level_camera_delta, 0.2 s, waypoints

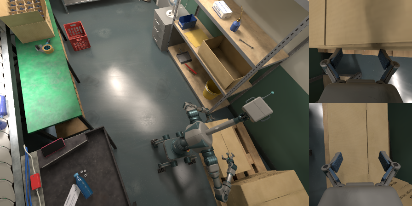R 1026 1805 256, 24 72 65, 85 -48 21, 96. L 996 2000 713, 51 72 -47, -86 47 -21, 96. Base. Camera 2307, 9 89 44, 100 -10 0

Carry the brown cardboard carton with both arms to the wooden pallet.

R500500500500500500499 L503496482501501501500 B500501500
